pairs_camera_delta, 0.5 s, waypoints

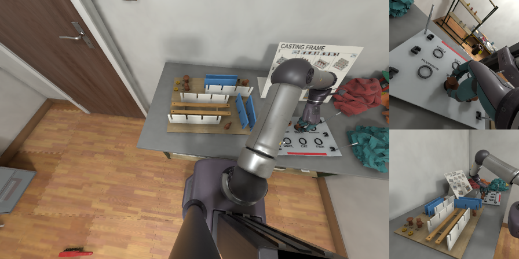R 586 -24 713, 0 44 90, -5 90 -44, 26, tips 15 26 125, 24 67 125, 6 68 125, -10 43 56, -22 42 51. Base. Camera 671, 0 -44 -90

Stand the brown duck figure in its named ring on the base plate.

position x=+0 y=+0 z=+0 grip=+14 thumb thumb_x=+0 thumb_y=-8 thumb_z=+0 index index_x=+0 index_y=+7 index_z=+0 middle middle_x=+0 middle_y=+6 middle_z=+0 ring ring_x=+0 ring_y=-2 ring_z=+5 little little_x=+0 little_y=-2 little_z=+5 | base forward=+0 left=+0 turn_left=+0.0
